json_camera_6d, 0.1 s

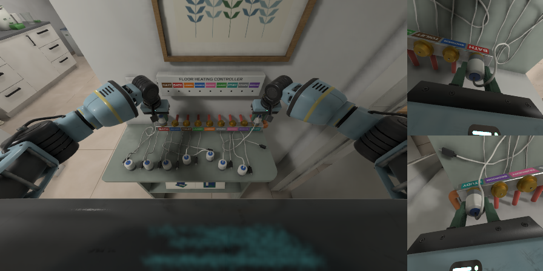R 271 -86 682, 0 41 91, -100 1 -1, 36. L -209 -84 681, 0 42 91, -100 1 0, 36. Base. Head 0 51. Camera 604, 0 -63 -77
{"right": {"position": [0.271, -0.086, 0.682], "rotation": [0.011, 0.911, -0.412, -1.000, 0.009, -0.005], "gripper": 0.036}, "left": {"position": [-0.209, -0.084, 0.681], "rotation": [0.005, 0.910, -0.415, -1.000, 0.006, 0.002], "gripper": 0.036}, "base": [0.000, 0.000, 0.000], "head": [0.000, 0.883]}

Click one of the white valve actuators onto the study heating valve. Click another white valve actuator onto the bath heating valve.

{"right": {"position": [0.271, -0.087, 0.680], "rotation": [0.011, 0.909, -0.417, -1.000, 0.010, -0.005], "gripper": 0.026}, "left": {"position": [-0.209, -0.086, 0.679], "rotation": [0.005, 0.909, -0.418, -1.000, 0.007, 0.003], "gripper": 0.026}, "base": [0.000, 0.000, 0.000], "head": [-0.001, 0.881]}
